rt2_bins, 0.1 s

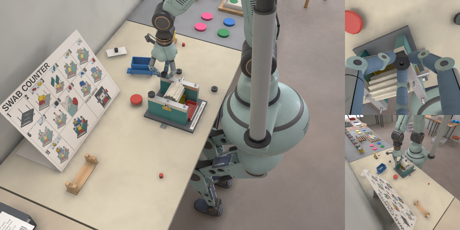R 287 57 121, 0 0 -100, -80 -61 0, 22, tips 0 -20 146, 15 9 146, -17 9 146. Base. Camera -91 933 1013, 23 -60 -77, -92 -38 2

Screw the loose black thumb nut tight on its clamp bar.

0 128 127 128 128 128 172 202 128 126 128 129 129 128 126 128 128 128 128 128
